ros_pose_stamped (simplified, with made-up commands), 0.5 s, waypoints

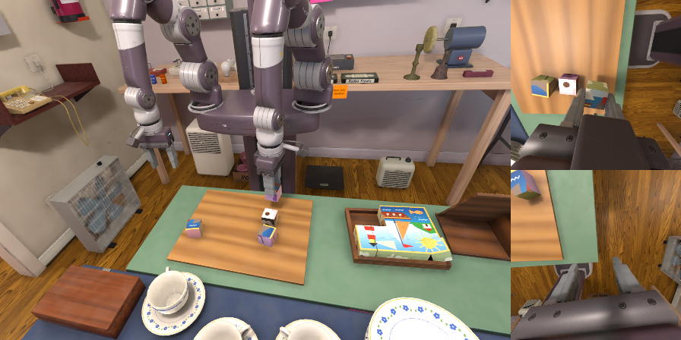R 287 -273 901, 0 0 -100, 10 -99 0, 60. L 317 89 858, 1 0 -100, -98 22 -1, 38. Base. Camera 894 202 1357, -78 -22 -59, -20 98 -9
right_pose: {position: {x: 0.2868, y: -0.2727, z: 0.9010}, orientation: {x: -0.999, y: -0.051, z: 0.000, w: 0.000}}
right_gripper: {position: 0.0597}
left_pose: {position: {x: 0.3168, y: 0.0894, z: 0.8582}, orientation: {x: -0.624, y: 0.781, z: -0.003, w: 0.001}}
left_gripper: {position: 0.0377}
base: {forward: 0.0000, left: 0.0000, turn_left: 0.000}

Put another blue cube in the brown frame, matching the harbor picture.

right_pose: {position: {x: 0.2872, y: -0.2722, z: 0.9011}, orientation: {x: -0.999, y: -0.051, z: 0.000, w: 0.000}}
left_pose: {position: {x: 0.3349, y: 0.1790, z: 0.8727}, orientation: {x: -0.831, y: 0.556, z: 0.000, w: 0.001}}
left_gripper: {position: 0.0005}
base: {forward: 0.0000, left: -0.0001, turn_left: 0.000}
